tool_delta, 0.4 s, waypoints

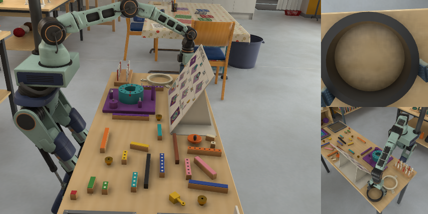R 167 681 1620, 0 100 -1, 22 -1 -98, 138. Base. Camera 686, 2 46 89, 100 -4 0

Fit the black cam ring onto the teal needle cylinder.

R500500500500500500490 B500500500
